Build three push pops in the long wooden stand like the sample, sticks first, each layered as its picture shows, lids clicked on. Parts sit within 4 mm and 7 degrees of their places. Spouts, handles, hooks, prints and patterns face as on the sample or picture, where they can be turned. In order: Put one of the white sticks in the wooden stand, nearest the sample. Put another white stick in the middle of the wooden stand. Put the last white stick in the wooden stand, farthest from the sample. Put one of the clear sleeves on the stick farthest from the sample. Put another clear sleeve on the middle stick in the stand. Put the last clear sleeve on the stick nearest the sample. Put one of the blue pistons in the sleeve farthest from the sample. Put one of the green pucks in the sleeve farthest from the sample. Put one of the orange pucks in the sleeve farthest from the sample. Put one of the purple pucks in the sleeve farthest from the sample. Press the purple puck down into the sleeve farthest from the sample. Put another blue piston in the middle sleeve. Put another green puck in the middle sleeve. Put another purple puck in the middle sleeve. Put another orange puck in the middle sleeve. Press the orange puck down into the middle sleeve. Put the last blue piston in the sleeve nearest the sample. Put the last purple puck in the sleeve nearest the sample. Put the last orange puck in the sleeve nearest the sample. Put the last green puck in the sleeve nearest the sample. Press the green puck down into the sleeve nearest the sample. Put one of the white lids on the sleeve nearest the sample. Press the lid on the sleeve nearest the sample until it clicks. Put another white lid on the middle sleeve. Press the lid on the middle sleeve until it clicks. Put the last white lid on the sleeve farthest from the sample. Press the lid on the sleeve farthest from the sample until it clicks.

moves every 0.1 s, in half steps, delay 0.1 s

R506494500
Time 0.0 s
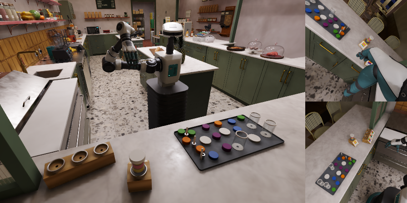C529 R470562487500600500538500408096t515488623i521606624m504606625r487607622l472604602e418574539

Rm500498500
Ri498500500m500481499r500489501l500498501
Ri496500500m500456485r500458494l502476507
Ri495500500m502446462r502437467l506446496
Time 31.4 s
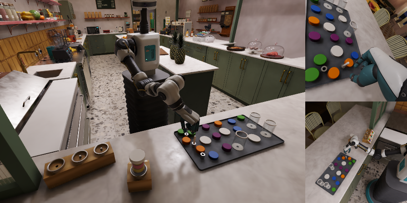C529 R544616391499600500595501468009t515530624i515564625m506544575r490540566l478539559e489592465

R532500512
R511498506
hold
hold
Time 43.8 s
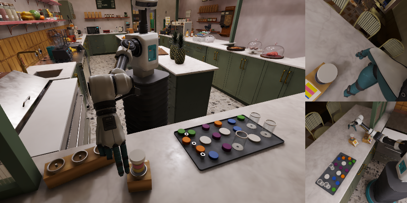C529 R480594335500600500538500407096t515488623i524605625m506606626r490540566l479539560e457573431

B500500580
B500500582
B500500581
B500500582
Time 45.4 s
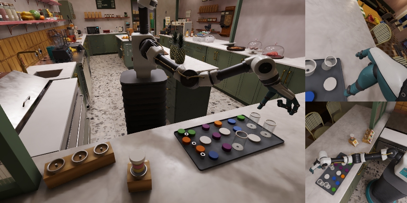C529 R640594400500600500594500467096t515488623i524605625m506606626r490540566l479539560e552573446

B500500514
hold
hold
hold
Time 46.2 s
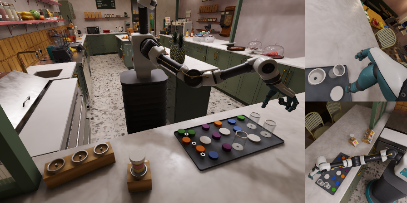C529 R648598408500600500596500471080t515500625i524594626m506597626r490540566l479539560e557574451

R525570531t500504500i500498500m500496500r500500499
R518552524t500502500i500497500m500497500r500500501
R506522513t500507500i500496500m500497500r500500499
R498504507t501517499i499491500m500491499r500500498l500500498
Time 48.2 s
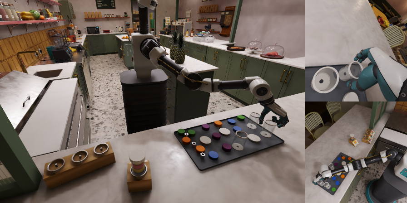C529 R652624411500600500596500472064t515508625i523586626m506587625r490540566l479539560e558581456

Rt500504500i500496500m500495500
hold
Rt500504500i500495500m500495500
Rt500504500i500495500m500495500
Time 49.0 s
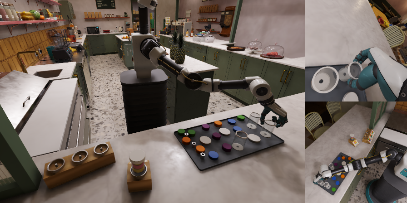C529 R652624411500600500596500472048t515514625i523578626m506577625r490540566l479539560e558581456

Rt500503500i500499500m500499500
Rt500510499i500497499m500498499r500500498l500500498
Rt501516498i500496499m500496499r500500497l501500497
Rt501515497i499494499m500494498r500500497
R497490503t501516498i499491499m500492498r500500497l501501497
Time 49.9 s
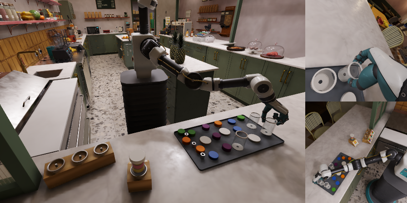C529 R652619411500600500596500472044t515516625i524575626m506575625r490540560l479540555e558580456

R497390503r500501498l500501498
R497392503
R497392503
R497400503r499501498l500501499
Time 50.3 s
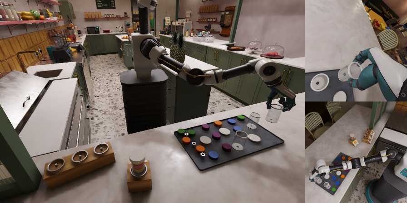C529 R652600411500600500596500472044t515516625i524575626m506575625r490541558l479540553e561572454

R495422504
R495444504
R496472501r500502499l500500499
hold
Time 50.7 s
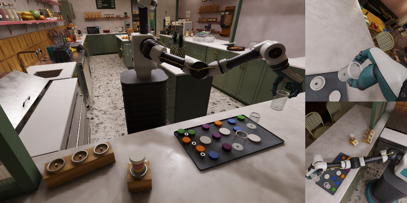C529 R652581412500600500596500472044t515516625i524575626m506575625r490542556l478542551e565563456

hold
hold
hold
B500500496
B500500488
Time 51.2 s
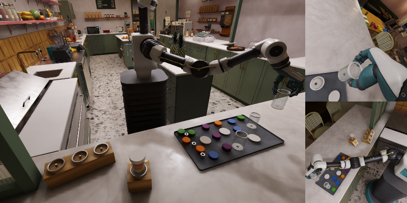C529 R652580411500600500596500472044t515516625i524575626m506575625r490543556l478542551e566562456

B500500479
B500500470
B500500462
B500500456
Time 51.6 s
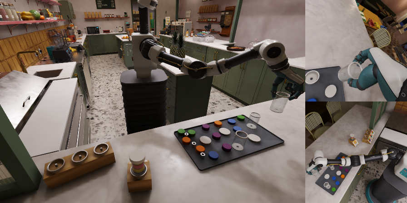C529 R644580402500600500594500467044t515516625i524575626m506575625r490543556l478542551e560562451

B500500449
B500500442
B500500436
B500500431
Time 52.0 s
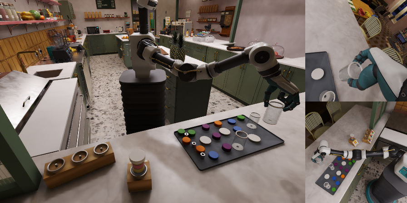C529 R620580380500600500588500453044t515516625i524575626m506575625r490543556l478542551e545562441

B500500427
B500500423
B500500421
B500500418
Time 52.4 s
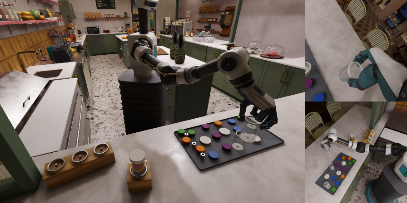C529 R581580355500600500576500435044t515516625i524575626m506575625r490543556l478542551e522562431

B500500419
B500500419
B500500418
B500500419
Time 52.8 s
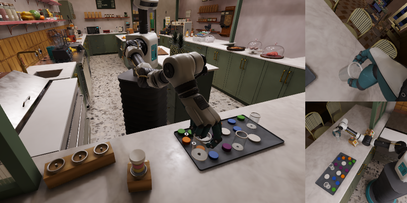C529 R538580339500600500560500420044t515516625i524575626m506575625r490543556l478542551e493562427

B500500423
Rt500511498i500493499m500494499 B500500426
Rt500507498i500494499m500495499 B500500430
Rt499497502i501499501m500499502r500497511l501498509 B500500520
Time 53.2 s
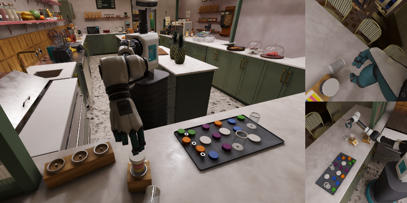C529 R481580333500600500536500407020t516532622i523566624m506566623r490543556l478542551e465562429

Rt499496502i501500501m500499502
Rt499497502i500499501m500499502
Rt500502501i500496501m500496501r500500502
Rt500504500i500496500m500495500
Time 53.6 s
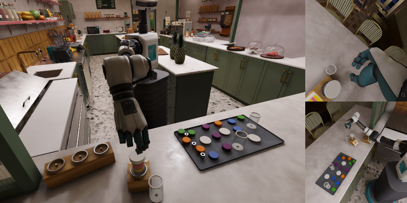C529 R490580333500600500540500408019t515530624i524564625m506564625r490540566l479539559e469562428

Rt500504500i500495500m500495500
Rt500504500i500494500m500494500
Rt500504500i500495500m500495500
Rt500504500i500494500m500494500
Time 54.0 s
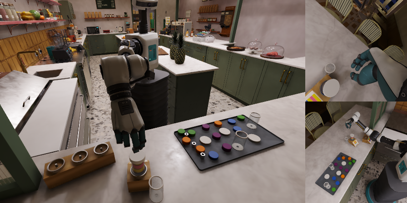C529 R488580333500600500539500408008t515535624i524558626m506557626r490540566l479539560e468562428

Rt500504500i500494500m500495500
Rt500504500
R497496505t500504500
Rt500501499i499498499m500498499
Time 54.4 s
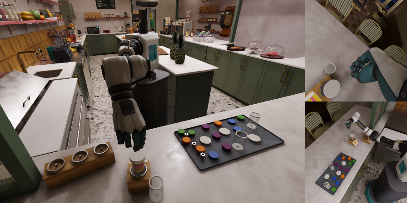C529 R489580333500600500540500408000t515539624i524551626m506551626r490540566l479540560e469562428

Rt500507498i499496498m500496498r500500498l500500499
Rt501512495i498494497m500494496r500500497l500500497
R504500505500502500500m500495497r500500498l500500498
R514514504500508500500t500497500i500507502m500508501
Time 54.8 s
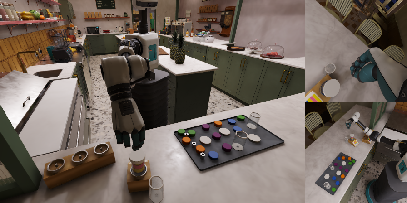C529 R488580333500600500539500408000t515541624i524550625m506550625r490540565l479540559e468562428

R522528504500516500500t500477502i502525502m500524502r500500502l500500502
R528532505500524500500t500467501i501535500m501531501
R528530505500530500500t500471500i500523499m499522500r500500502
R528538505498534501500i499514498m499515499
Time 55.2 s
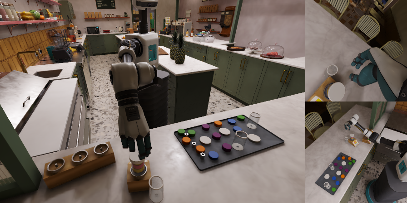C529 R492585333500600501532500405021t515529625i525566627m507565626r490540565l478539558e472566429

R525548504498534501500
R524560503500532500500
R521572503500532500500
R521580503500526500500
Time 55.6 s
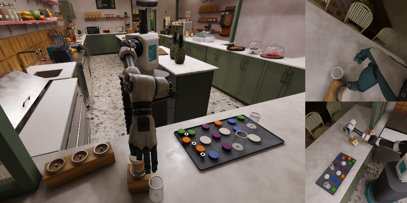C529 R498596333500600500505500400064t515507624i524586625m506586625r490540566l478540559e478571432

R518578503498520501500
R512562505497512500500
R508542506499506498500
R500518506500502500500
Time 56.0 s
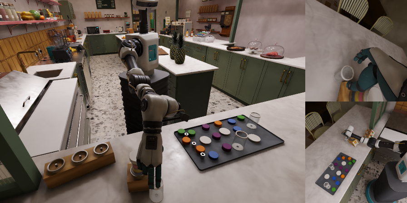C529 R502613333500600500489500401065t515507624i524586625m506586625r490540566l478540559e483574435

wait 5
R498494504
hold
hold
hold
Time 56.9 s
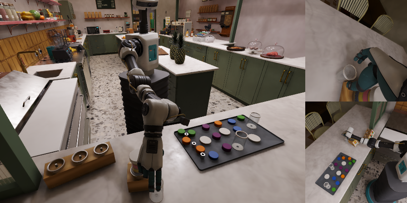C529 R502616333500600500488500401065t515507624i524586625m506586625r490540566l478540559e484574435

R498514504
R498532504
R500538506
R500532506
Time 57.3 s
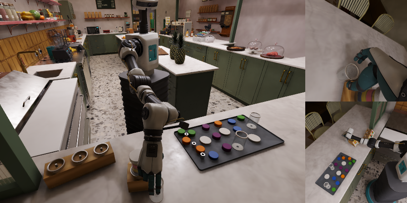C529 R502621332500600500488500401065t515507624i524586625m506586625r490540566l478540559e484574435

R498520507
hold
R498494504
hold
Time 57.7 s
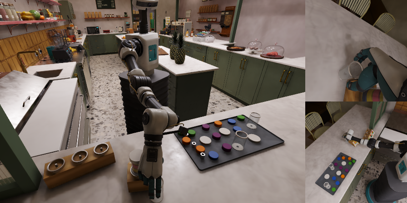C529 R502625333500600500488500401065t515507624i524586625m506586625r490540566l478540559e485575436

hold
Rt500507500i500494500m500495500
hold
Rt500506500i500494500m500495500
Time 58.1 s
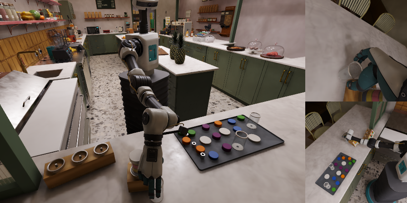C529 R502625332500600500488500401058t515510624i524583625m506584625r490540566l478540559e485575435

Rt500504500i500495500m500495500
Rt500504500i500495500m500495500
Rt500504500i500495500m500495500
Rt500499500i499500500m500495500
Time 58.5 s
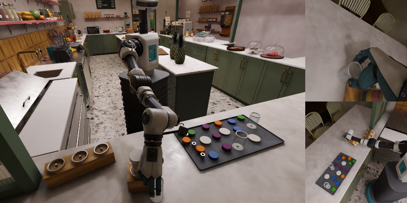C529 R502625332500600500488500401047t515515624i524577625m506577625r490540566l478540559e485575435

Rt500503500i499499500m500499500
Rt500509499i499497500m500498499r500500498l501500499
Rt501515498i500494499m500495498r500500497l501500497
R500492506t501514498i500493499m500494498r500500497
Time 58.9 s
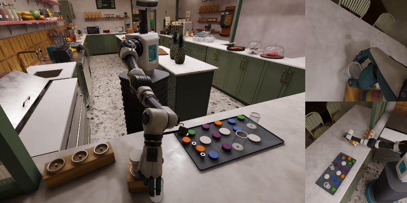C529 R502625332500600500488500401046t515516624i523577625m506577625r490540565l479540559e485575435

R500470506t501515498i499491499m500492498r500500497l501500498
R500442506r500500497l500500498
R497412505i499492499r500500497l500500498
R497392503r500500497l500500498
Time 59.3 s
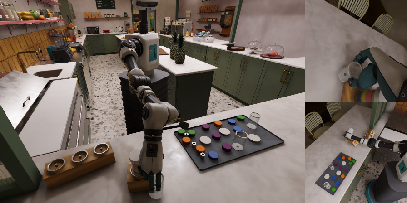C529 R502620332500600500488500401044t515517624i524576625m506576625r490540562l479540556e484575435

R489384494500498500500
R478388484500496500500r500501497l500501498
R459396480500492500500
R443410486500488500500
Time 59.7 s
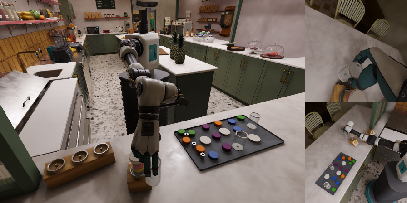C529 R499594329500600500490500400044t515517624i524576625m506576625r490540558l479540553e484565432

R435430504500488500500r499501499l500501499
R436448524500490500500
R441464536500492500500
R451476538500494500500r500502499l500500499
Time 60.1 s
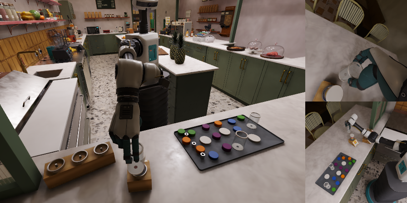C529 R485581330500600500498500400044t515517624i524576625m506576625r490541557l478541552e476561429

R464488534500494500500
R482494521
hold
hold
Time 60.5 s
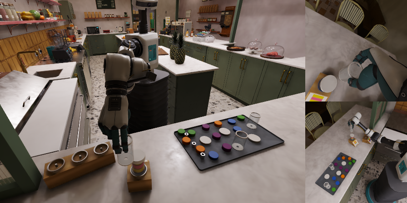C529 R479579336500600500502500400044t515517624i524576625m506576625r490543556l478541551e464569429

hold
hold
B500500498
B500500488
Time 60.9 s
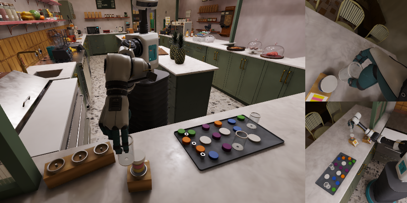C529 R479579335500600500502500400044t515517624i524576625m506576625r490543556l478541551e465569429

B500500472
B500500456
B500500444
B500500437
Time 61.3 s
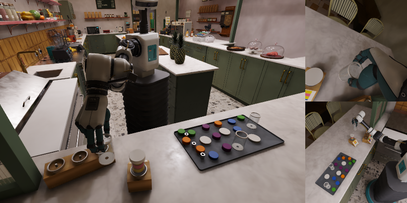C529 R459579337500600500492500400044t515517624i524576625m506576625r490543556l478541551e456569432

R500496506 B500500434
B500500438
B500500446
B500500457
